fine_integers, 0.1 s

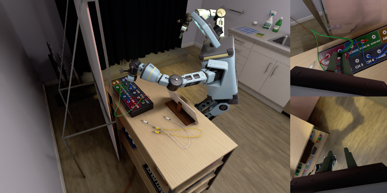R 443 -370 360, 25 0 -97, 1 -100 1, 33. L 654 519 256, 31 12 -94, 31 -95 -2, 13. Base. Camera 126 1455 1086, 28 -70 -66, -93 -37 0
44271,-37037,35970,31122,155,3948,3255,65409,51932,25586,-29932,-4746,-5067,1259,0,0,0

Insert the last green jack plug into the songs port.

44286,-37056,35963,31126,155,3951,3255,69056,48844,24920,-28507,-7265,-6632,0,-2,5,3
